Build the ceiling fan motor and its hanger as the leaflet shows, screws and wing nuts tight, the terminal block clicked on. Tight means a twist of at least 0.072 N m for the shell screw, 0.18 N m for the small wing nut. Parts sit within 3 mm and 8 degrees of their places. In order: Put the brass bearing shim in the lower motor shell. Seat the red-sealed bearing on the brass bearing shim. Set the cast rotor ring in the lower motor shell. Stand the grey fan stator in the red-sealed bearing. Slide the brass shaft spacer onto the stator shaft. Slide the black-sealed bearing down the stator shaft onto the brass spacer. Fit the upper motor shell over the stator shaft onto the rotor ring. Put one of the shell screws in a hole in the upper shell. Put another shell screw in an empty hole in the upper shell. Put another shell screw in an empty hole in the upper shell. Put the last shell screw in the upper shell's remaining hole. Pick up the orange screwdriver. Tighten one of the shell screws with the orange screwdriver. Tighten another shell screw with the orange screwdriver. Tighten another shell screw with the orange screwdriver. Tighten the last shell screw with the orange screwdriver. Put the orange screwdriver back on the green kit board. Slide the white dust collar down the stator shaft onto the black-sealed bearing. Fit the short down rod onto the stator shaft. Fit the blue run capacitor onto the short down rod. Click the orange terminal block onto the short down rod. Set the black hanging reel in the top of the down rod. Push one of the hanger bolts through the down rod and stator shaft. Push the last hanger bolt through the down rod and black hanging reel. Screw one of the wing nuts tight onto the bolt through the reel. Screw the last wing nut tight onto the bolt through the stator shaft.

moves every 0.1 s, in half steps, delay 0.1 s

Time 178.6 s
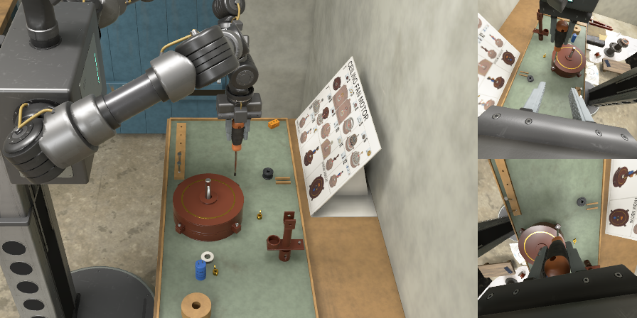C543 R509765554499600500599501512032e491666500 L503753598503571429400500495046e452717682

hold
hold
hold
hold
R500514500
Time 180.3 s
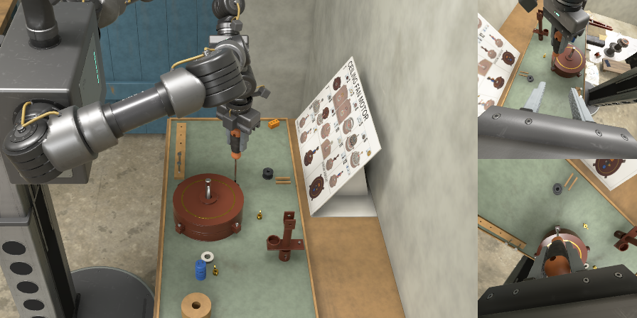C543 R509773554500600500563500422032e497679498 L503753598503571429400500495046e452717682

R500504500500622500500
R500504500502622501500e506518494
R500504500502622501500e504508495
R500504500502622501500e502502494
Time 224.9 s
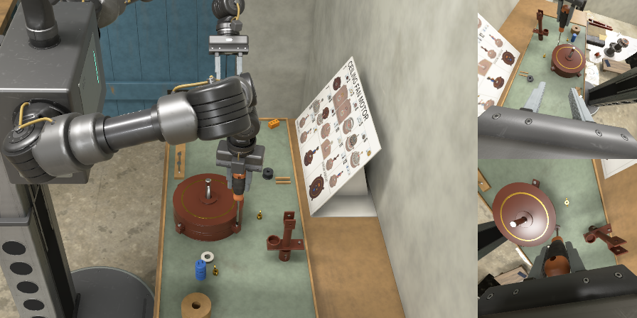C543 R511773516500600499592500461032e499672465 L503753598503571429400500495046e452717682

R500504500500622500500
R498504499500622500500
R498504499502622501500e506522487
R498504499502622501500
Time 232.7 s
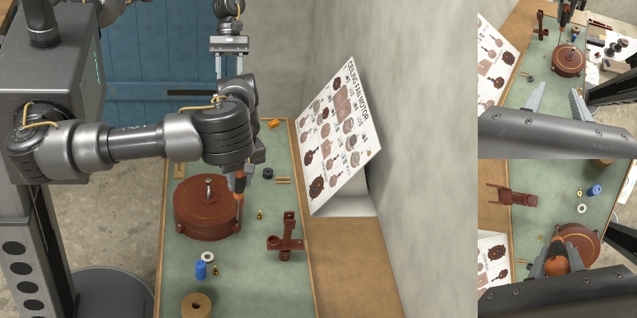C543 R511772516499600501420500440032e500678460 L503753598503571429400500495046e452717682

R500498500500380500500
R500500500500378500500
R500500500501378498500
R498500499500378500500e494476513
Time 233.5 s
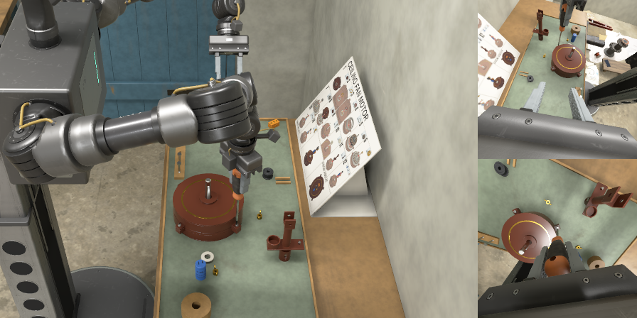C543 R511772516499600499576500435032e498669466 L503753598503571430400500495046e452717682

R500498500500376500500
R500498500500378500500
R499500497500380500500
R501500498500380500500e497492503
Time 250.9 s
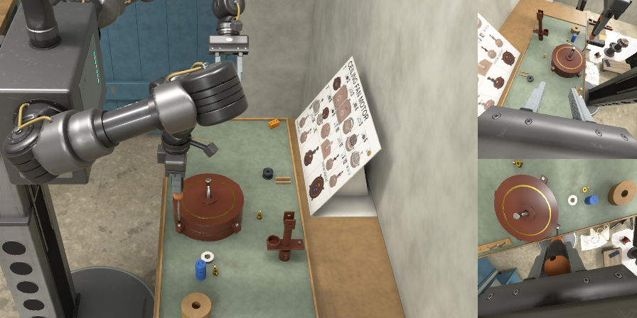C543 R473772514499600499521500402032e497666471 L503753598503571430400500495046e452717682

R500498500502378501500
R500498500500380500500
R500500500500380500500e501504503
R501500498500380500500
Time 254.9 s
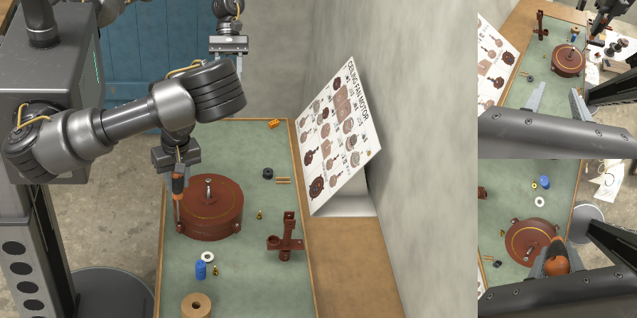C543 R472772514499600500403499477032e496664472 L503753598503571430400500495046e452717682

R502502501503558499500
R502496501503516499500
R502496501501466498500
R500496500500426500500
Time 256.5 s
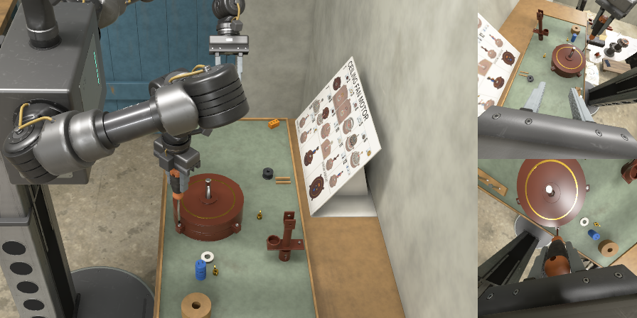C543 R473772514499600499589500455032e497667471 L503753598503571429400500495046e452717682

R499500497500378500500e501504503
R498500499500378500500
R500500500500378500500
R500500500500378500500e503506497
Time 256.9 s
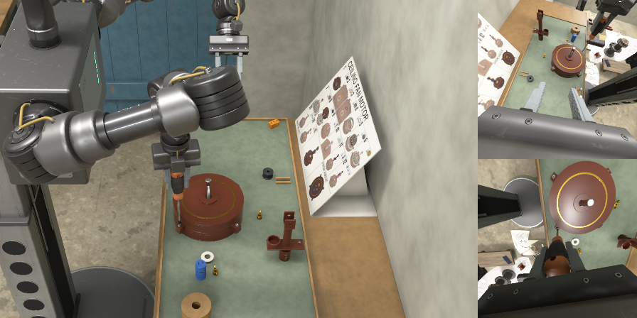C543 R473772514500600499591500542032e498669471 L503753598503571429400500495046e452717682

R500500500500378500500
R500498500500380500500
R500498500500390500500e502504494
R500500500500408500500
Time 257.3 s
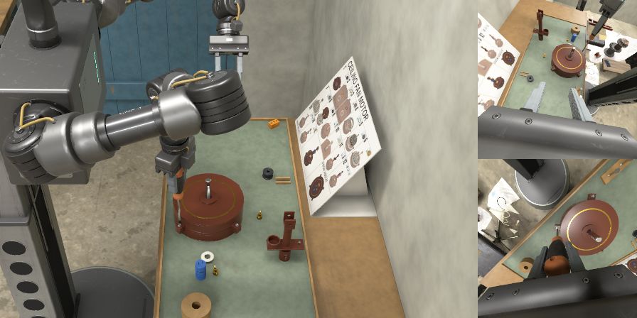C543 R473772514501600500528500596032e498670470 L503753598503571429400500495046e452717682

R498500499500444500500
R498500499500480500500
hold
hold
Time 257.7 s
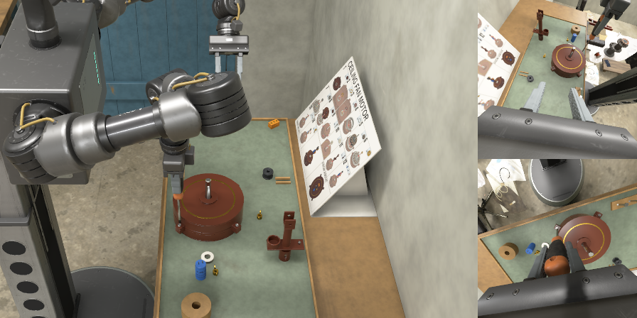C543 R473772514502600500503500600032e498671470 L503753598503571429400500495046e452717682

R500506500
R500512500500506500500
R500508500500536500500
R501508498500574500500e501500504
R501508498500602500500e500498506
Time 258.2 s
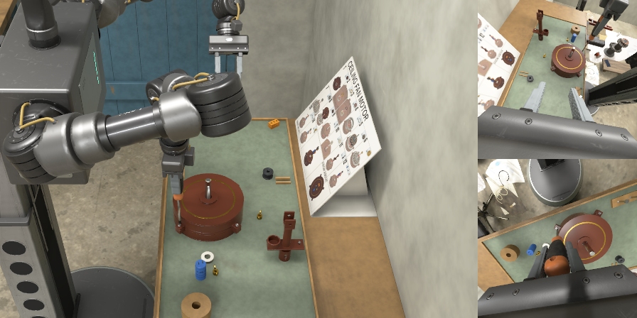C543 R473772514502600499520500598032e498671471 L503753598503571429400500495046e452717682

R501508498502616501500e499498504
R500508500501622503500e499500504
R498508499501624503500e500502500
R498508499502624501500e499504502
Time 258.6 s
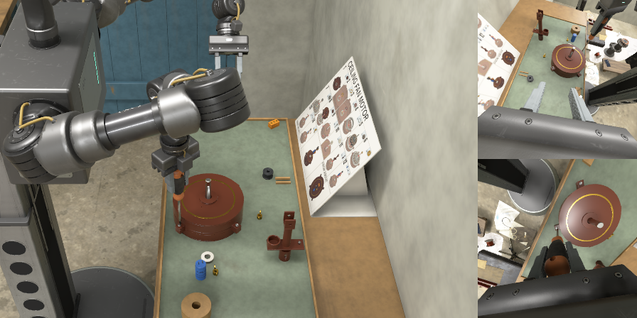C543 R473772514501600499586500550032e498669471 L503753598503571429400500495046e452717682

R497508501502624501500e503506499
R497510501501624503500e503504499
R497510501501622503500e501504498
R497510501502622501500e504506495
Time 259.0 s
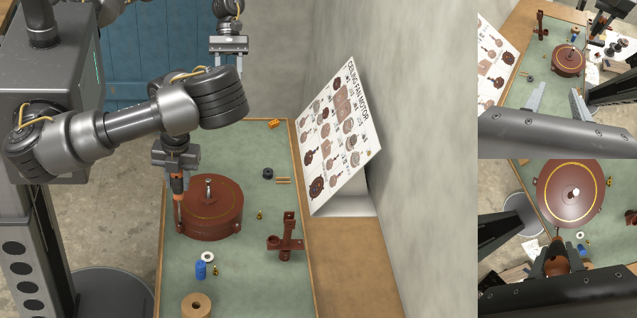C543 R473772514500600498593499464032e497668472 L503753598503571429400500495046e452717682

R499510502504624501500e502506492
R499510502504624501500e502506492
R499510502504624501500e502506492
R499510502504622501500e502506494
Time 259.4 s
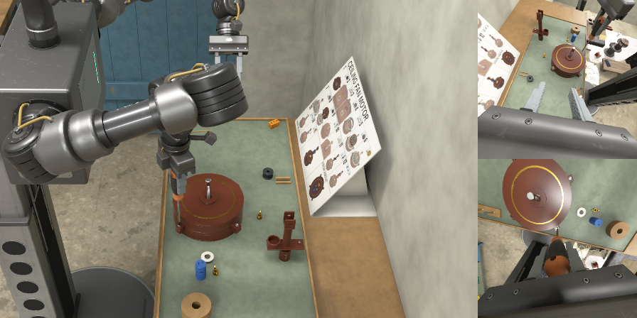C543 R473772514499600498530499404032e497667472 L503753598503571430400500495046e452717682

R501510503504624501500
R501510504502624501500
R501510503503622499500
R501510503503624499500e499500504
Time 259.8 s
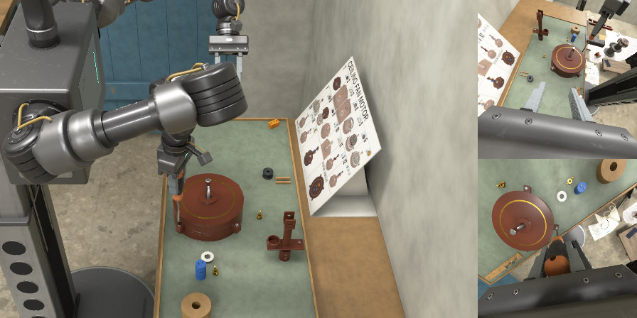C543 R472772514499600499445499417032e497666471 L503753598503571430400500495046e452717682

R501510503503622499500e499496504
R501510503503612499500
R502508501503594499500
R502502501503558499500
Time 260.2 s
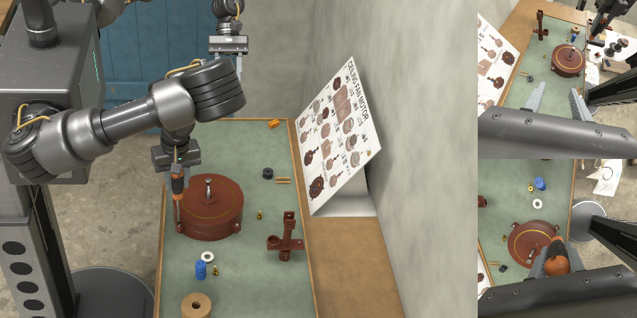C543 R472772514500600500401500486032e496664472 L503753598503571429400500495046e452717682

R502496501503516499500
R502494501503466499500
R500496500500426500500e501498496
R498498499500400500500
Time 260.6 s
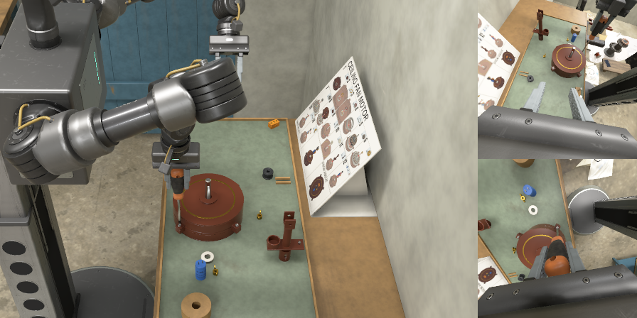C543 R473772514500600501401500484032e496664471 L503753598503571429400500495046e452717682

R500500500500386500500
R500500500500380500500e503506499
R500500500500380500500
R500500500500378500500
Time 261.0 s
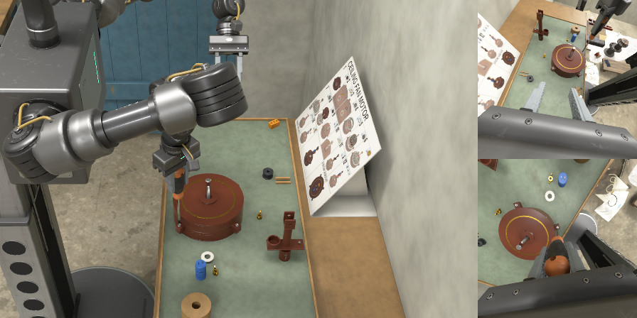C543 R473772514499600501446500416032e497666470 L503753598503571429400500495046e452717682

R498500499500378500500e502504501
R500498500501378498500
R500498500501378498500
R500500500500380500500e502506501
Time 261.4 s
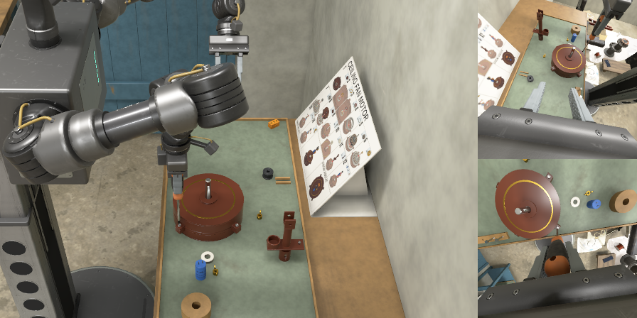C543 R473772514499600500532500405032e497667471 L503753598503571429400500495046e452717682

R501500498500378500500
R501500498500380500500e502502501
R498500499500378500500
R498500499500380500500
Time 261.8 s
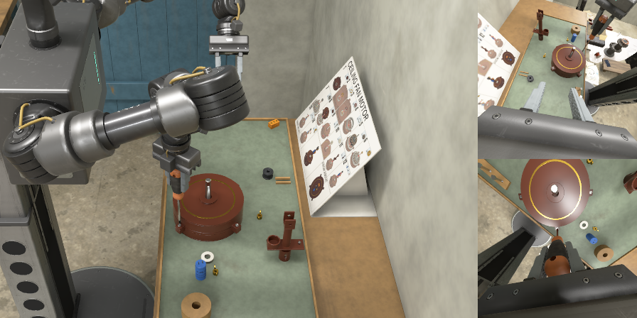C543 R473772514500600499594500465032e498668471 L503753598503571429400500495046e452717682

R500500500500378500500e500504500
R500500500500378500500
R500500500500378500500
R500500500499378502500e503506497
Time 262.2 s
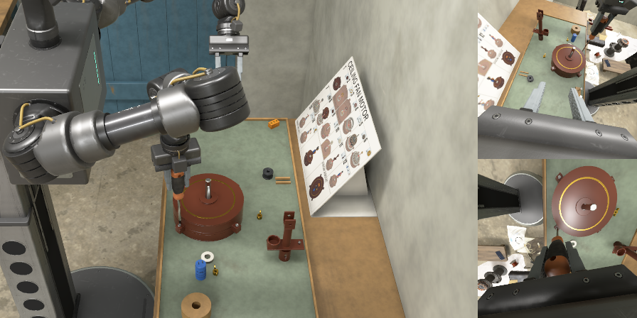C543 R473772514501600499586500552032e498670470 L503753598503571429400500495046e452717682

R500500500500380500500
R500498500500390500500
R498498499500406500500
R498500499500444500500
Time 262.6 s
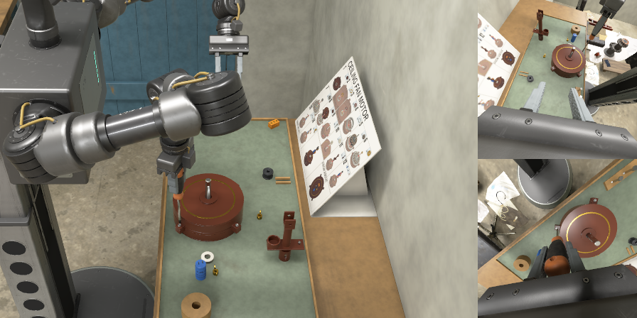C543 R473772514501600500519500598032e499671469 L503753598503571429400500495046e452717682

hold
hold
hold
R500506500
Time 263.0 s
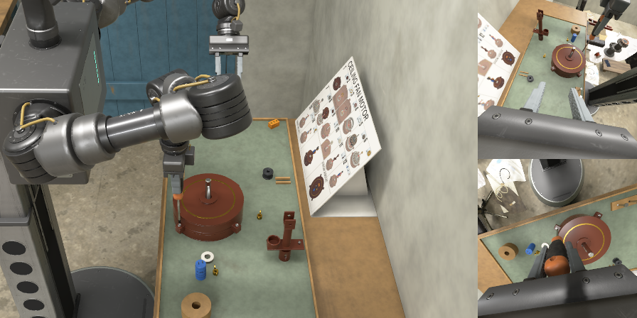C543 R473772514501600500503500600032e499672469 L503753598503571429400500495046e452717682

R501512498500506500500
R501510498500536500500e497500510
R501508498500574500500
R501508498500602500500
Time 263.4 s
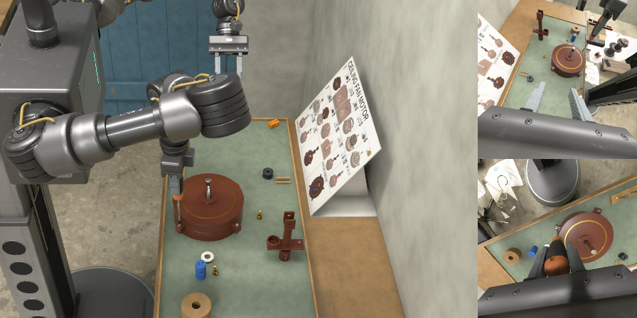C543 R473772514501600500529500596032e498671470 L503753598503571430400500495046e452717682

R501508498500616500500
R501508498499622502500e500502506
R500508500499622502500e499498508
R498508499499622502500e498498508
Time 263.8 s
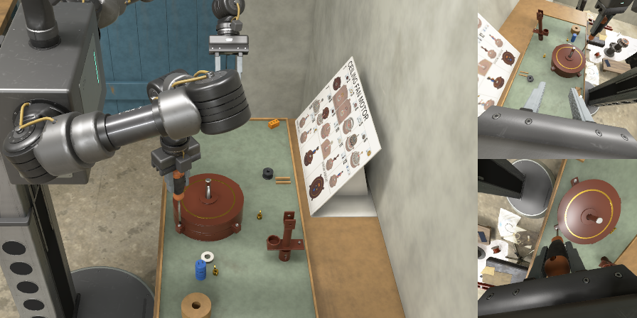C543 R473772514501600499592500540032e498670471 L503753598503571429400500495046e452717682

R498508499500622500500e501504503
R498508499501624503500e501504498
R498508499501624503500e501502496
R498508499502622501500e501504496
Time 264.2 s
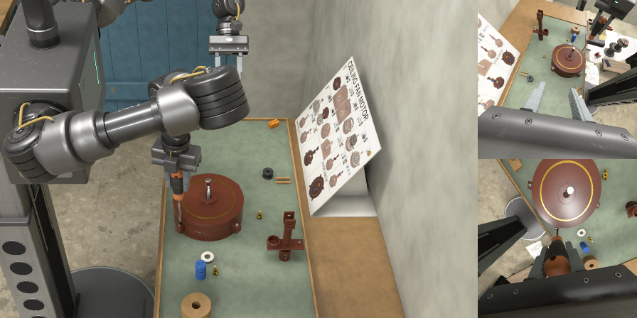C543 R473772514500600498589499454032e498668472 L503753598503571429400500495046e452717682

R496508501502624501500e501504496
R497508501502624501500e504504493
R500506500502622501500e501500498
R500504500502622501500
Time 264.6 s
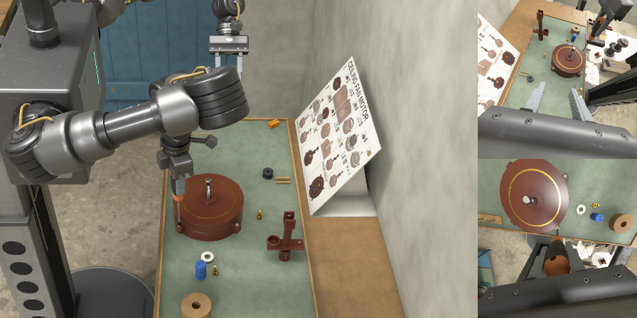C543 R473773514499600499519500402032e497668471 L503753598503571429400500495046e452717682

R499504502502622501500
R499506502502624501500e500500500
R499506502502622501500
R499506502502622501500
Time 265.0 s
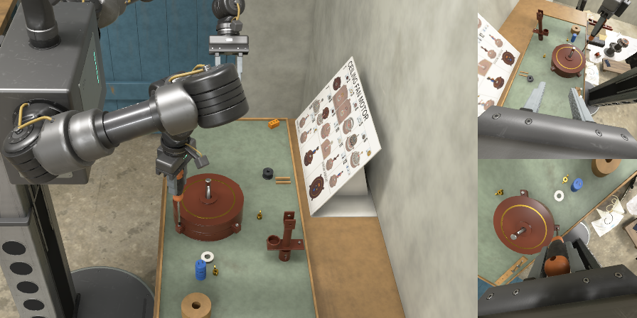C543 R473773514500600500435500424032e497667471 L503753598503571430400500495046e452717682

R499506502502620501500e499498502
R501506503502612501500
R499502502502594501500
R500496500502556501500
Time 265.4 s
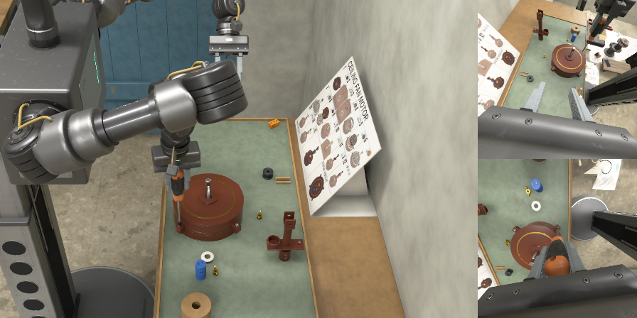C543 R473773514500600500400500493032e496666472 L503753598503571430400500495046e452717682

R500490500502516501500
R499490502502466501500e496490492
R500494500502426501500e497500495
R500498500500400500500
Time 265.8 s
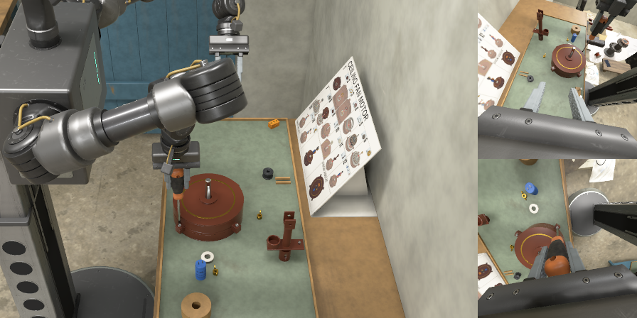C543 R473772514500600501403500476032e496665471 L503753598503571429400500495046e452717682

R500500500500386500500
R500500500500380500500e503504499
R500500500500378500500
R500500500500380500500
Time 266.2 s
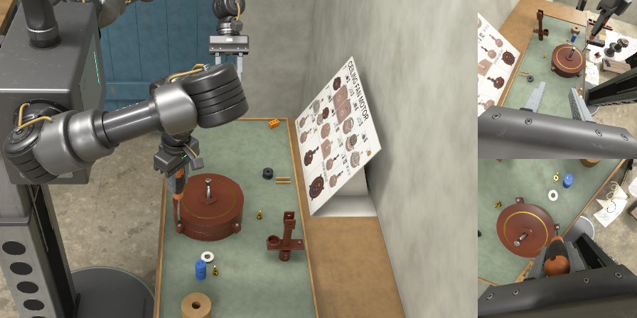C543 R473772514499600501455500410032e497666470 L503753598503571429400500495046e452717682

R498500499500378500500e502506501
R500500500501378498500
R500498500501378498500e501502503
R500498500500380500500
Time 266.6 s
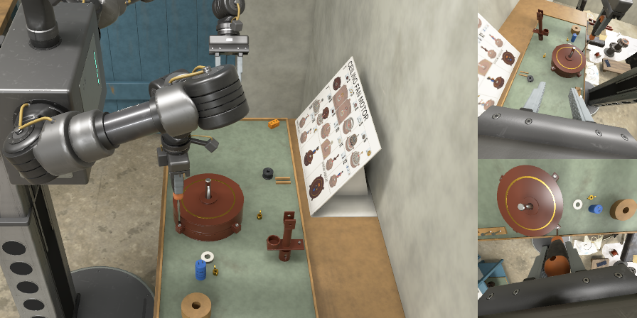C543 R473772514499600500542500409032e497667471 L503753598503571430400500495046e452717682

R501500498500378500500e502502501
R500500500500378500500
R498500499500376500500
R498500499499378502500e503506499
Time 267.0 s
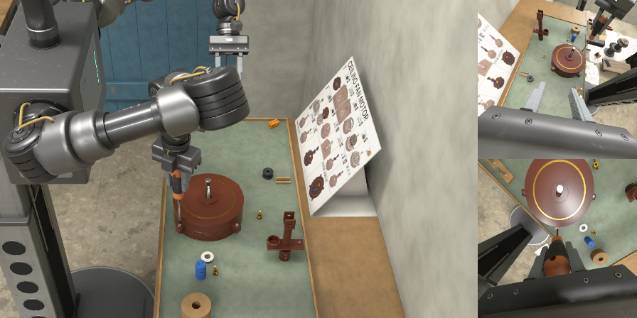C543 R473772514500600499597500476032e498669471 L503753598503571429400500495046e452717682

R501500498500378500500
R500500500500380500500e503504497
R500500500500380500500
R500498500500378500500e501504498
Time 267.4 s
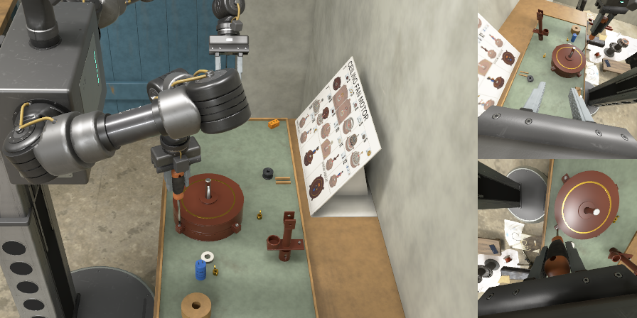C543 R473772514501600499580500561032e498670470 L503753598503571430400500495046e452717682

R500498500500380500500
R498500499500392500500
R499500497500408500500e501504496
R501500498500444500500
